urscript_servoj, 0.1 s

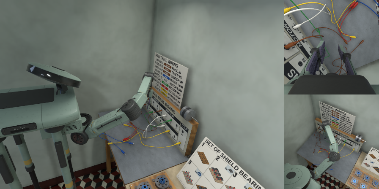R joints 32 122 -84 78 -58 111 -12, 714 95 187, -12 -12 -99, -89 44 6, 40. Torso joints 528. Base. Camera 186 -874 867, 40 79 -46, 90 -42 7
servoj([0.5569, 2.1261, -1.4585, 1.3672, -1.0150, 1.9378, -0.2111])
rq_move(170)
set_torso([0.528])
set_base([0.000, 0.000, 0.0000])

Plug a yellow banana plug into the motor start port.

servoj([0.5853, 2.1034, -1.4361, 1.4163, -0.9751, 1.9037, 0.1693])
set_base([0.000, 0.000, 0.0002])
